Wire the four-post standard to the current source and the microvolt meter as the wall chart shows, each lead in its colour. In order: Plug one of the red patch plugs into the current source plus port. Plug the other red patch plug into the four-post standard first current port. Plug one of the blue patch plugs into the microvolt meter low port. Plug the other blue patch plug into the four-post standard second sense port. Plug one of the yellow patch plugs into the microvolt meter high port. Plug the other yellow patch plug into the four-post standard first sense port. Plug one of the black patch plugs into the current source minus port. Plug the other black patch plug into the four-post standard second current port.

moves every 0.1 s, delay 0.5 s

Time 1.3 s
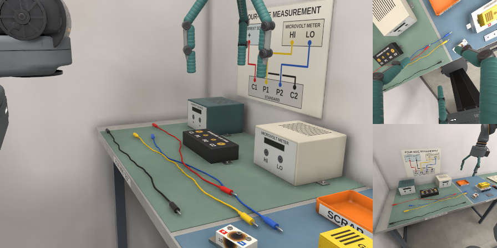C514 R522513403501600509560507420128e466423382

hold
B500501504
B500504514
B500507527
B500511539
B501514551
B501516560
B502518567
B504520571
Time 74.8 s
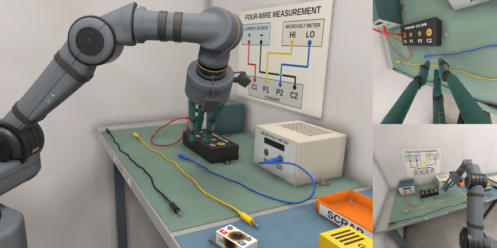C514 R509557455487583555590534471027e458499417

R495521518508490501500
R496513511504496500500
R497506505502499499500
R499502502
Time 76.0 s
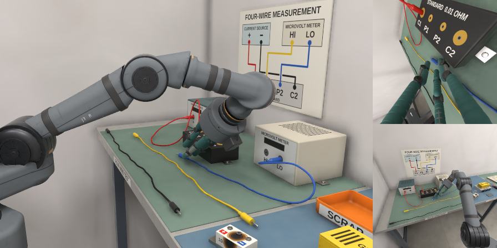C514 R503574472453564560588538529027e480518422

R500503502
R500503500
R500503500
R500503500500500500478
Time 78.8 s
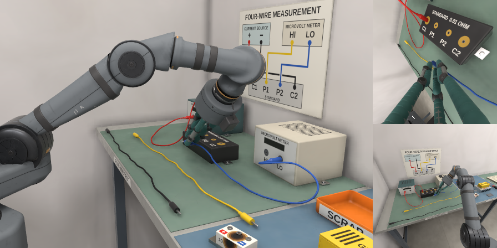C514 R504565472462571559592532522014e474510423

R509485513485490476500e473496528
R509486513485490476500
R509488513485490476500
R509490512485490476500
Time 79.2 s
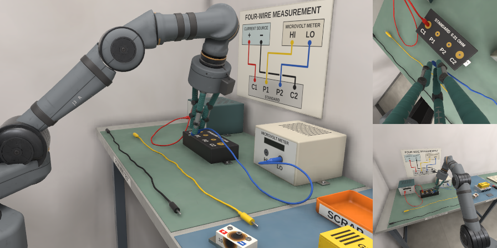C514 R509557477485593533594503534014e466504433

R508492511485491476500
R507496510485491477500
R507502509486491479500
R506511507488493483500
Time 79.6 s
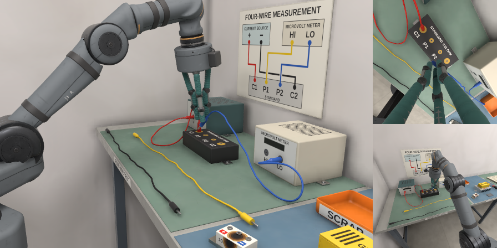C514 R513551482518598511584479550014e455501444

R503518505491495487500
R501520502495497493500
R500518499
R501512498500500500500
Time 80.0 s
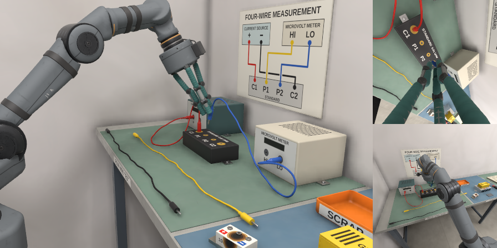C514 R516548487546589497568467565014e438501453

hold
hold
hold
hold
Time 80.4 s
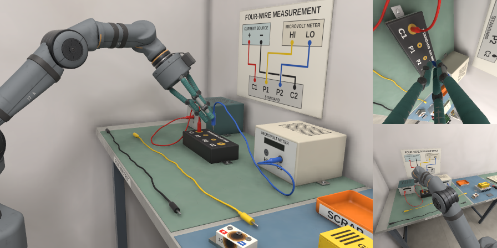C514 R517555489564576490555464575014e427504456

hold
R500501500
R500503499
R500504498
R500504499
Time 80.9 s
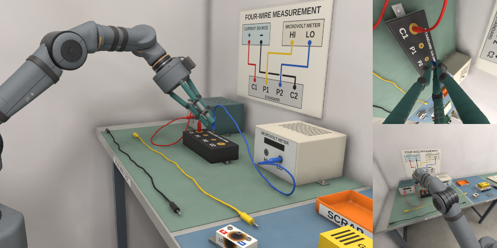C514 R518557489564576490555463575014e427505456

R500505499
R500506499
R500505499
R500505500
R500506500
